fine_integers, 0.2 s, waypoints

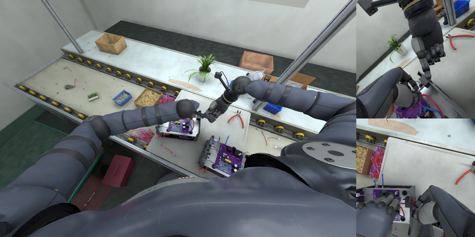R 399 -219 203, -31 80 -52, 42 -38 -82, 0, tips 15 40 124, 17 52 126, 7 44 68, -9 41 60, -21 40 55. L 425 -164 184, 1 2 -100, -80 60 0, 0, tips 16 -38 124, 16 -57 125, 7 -43 74, -10 -39 64, -21 -39 57. Base. Head -13 60. Camera 115 -16 730, 49 -11 -86, -23 -97 0
39881,-21882,20313,-20159,-6583,647,0,1485,4006,12398,1715,5172,12556,658,4380,6811,-945,4094,6022,-2112,4014,5469,42465,-16431,18441,-14006,27900,228,0,1639,-3750,12376,1604,-5735,12480,652,-4340,7361,-984,-3925,6400,-2124,-3930,5738,0,0,0,-2288,10409

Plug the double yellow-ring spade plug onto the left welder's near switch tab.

39920,-21801,20294,-20161,-6584,649,0,1491,4260,12300,1732,4806,12445,656,4380,6848,-957,4075,6047,-2086,3962,5496,42640,-16085,18405,-14013,27884,222,343,1455,-3350,12464,1526,-5909,12532,649,-4315,7309,-984,-3979,6593,-2122,-3942,5849,3,0,6,-2284,10407
